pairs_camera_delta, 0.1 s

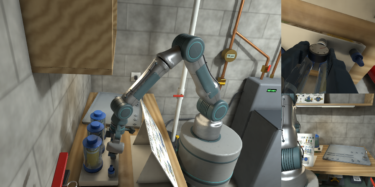R -134 279 892, -22 88 41, 6 44 -90, 48. Base. Camera 720, 7 -90 -42

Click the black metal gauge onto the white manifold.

position x=+1 y=-2 z=-1 rotation rx=-0.4 ry=+0.0 rz=+0.0 grip=+6 | base forward=+0 left=+0 turn_left=+0.0
